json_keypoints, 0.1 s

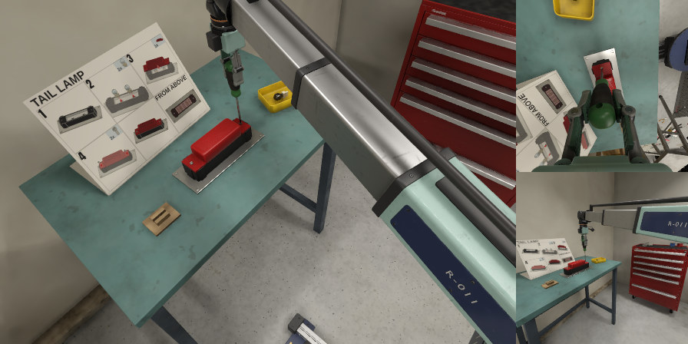R 860 -238 222, 0 1 -100, -98 21 1, 33. Base. Camera 298 238 733, 46 -43 -78, -74 -67 -7
{"arm": {"points": [860.3, -239.1, 341.8, 885.5, -243.9, 221.7, 834.1, -232.9, 222.0]}, "base": [0.0, 0.0, 0.000]}

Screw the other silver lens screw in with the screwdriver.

{"arm": {"points": [859.4, -238.6, 339.8, 878.7, -236.4, 219.9, 840.7, -239.3, 219.8]}, "base": [-0.1, 0.0, 0.000]}
